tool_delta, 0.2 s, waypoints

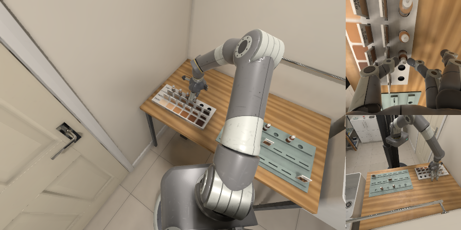R 152 812 678, 5 100 6, 56 -8 82, 19, tips 0 -22 175, 30 101 173, 0 20 178, -30 101 174. Base. Camera 894, 0 84 55, 100 0 0

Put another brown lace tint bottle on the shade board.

R499503474500500500502t500500500i500519488m500501500r500519488 B500500500
